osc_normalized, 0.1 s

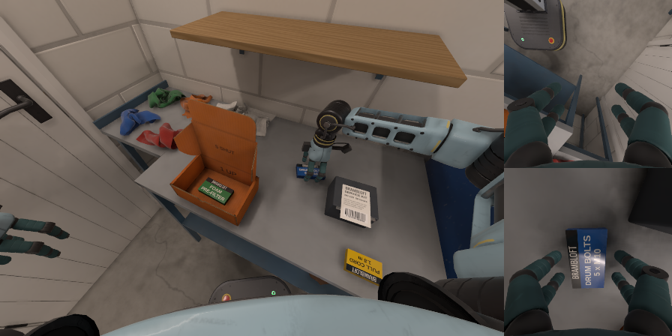R 477 -259 29, 0 0 -100, -98 22 0, 73, tips 18 -44 131, 19 44 131, -19 44 131, -19 -45 131. L 260 438 136, 0 0 -100, -3 100 0, 74, tips 19 45 131, 19 -45 131, -19 -44 131, -19 45 131. Base. Head -6 52. Camera 127 -7 514, 61 -6 -79, -10 -99 0

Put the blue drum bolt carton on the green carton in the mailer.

[-0.001, -0.001, -0.010, 0.000, 0.000, 0.000, -0.31, 0.000, 0.000, 0.000, 0.000, 0.000, 0.000, 0.000, 0.000, 0.000, 0.000, 0.000, 0.000, 0.000, 0.000, 0.000, 0.000, 0.000, 0.000, -0.31, 0.000, 0.000, 0.000, 0.000, 0.000, 0.000, 0.000, 0.000, 0.000, 0.000, 0.000, 0.000, 0.000, 0.000, 0.000, 0.000, 0.000]
